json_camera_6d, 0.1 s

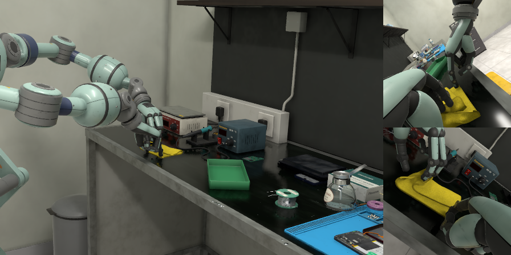R -144 99 1491, -2 97 25, 81 -13 57, 0, tips 33 78 94, 29 109 122, 5 40 64, -10 38 59. L -141 39 1635, 12 99 -2, -54 9 83, 34, tips 15 -22 124, 24 -71 125, 6 -72 125, -10 -40 66. Camera 460, 4 -97 -23
{"right": {"position": [-0.144, 0.099, 1.491], "rotation": [-0.586, -0.220, 0.779, 0.810, -0.130, 0.572], "gripper": 0.000, "thumb": [0.033, 0.078, 0.094], "index": [0.029, 0.109, 0.122], "middle": [0.005, 0.040, 0.064], "ring": [-0.010, 0.038, 0.059]}, "left": {"position": [-0.141, 0.039, 1.635], "rotation": [-0.830, 0.088, -0.551, -0.545, 0.088, 0.834], "gripper": 0.034, "thumb": [0.015, -0.022, 0.124], "index": [0.024, -0.071, 0.125], "middle": [0.006, -0.072, 0.125], "ring": [-0.010, -0.040, 0.066]}}

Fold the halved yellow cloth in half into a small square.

{"right": {"position": [-0.144, 0.091, 1.488], "rotation": [-0.585, -0.217, 0.781, 0.810, -0.116, 0.575], "gripper": 0.000, "thumb": [0.033, 0.078, 0.094], "index": [0.028, 0.105, 0.123], "middle": [0.005, 0.040, 0.064], "ring": [-0.010, 0.038, 0.059]}, "left": {"position": [-0.142, 0.030, 1.634], "rotation": [-0.813, 0.093, -0.574, -0.571, 0.057, 0.819], "gripper": 0.034, "thumb": [0.015, -0.022, 0.124], "index": [0.024, -0.071, 0.125], "middle": [0.006, -0.072, 0.125], "ring": [-0.010, -0.040, 0.066]}}
